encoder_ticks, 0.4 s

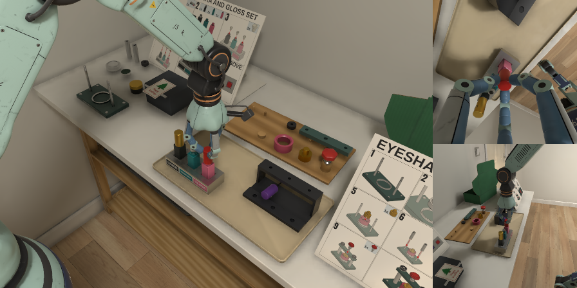R joints 0 27 105 1 40 168, 474 2 128, 0 1 -100, -98 -20 0, 18, tips 0 -17 146, 14 8 146, -15 8 146. Torso joints 284. Base. Camera 50 -519 766, 48 55 -68, 76 -65 0
2048,2358,3244,2054,2507,3957,18,0,-17,146,14,8,146,-15,8,146,284,0,0,2048

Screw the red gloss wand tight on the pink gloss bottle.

2046,2359,3240,2046,2512,3920,3,0,-15,145,11,7,145,-12,6,145,284,0,0,2048
